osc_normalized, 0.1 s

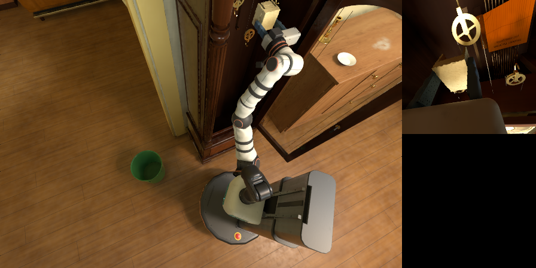R 242 -546 1181, 68 -74 1, 74 68 3, 61. Camera 222 130 1630, 13 -38 -92, -94 -35 1

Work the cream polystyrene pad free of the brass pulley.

[-0.042, 0.050, 0.001, 0.000, 0.000, 0.000, 0.43]
